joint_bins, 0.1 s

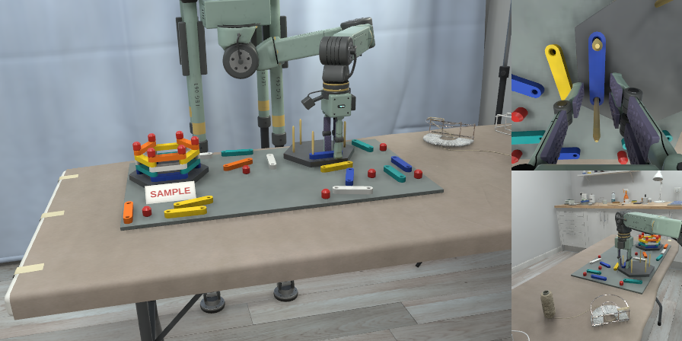R joints -81 99 86 115 80 90 56, 634 169 46, 0 0 -100, -100 1 0, 33. Torso joints 550. Base. Camera 1828 -242 470, -92 16 -36, 18 98 -4

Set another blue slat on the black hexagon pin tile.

128 130 125 127 125 130 128 71 128 128 128 128
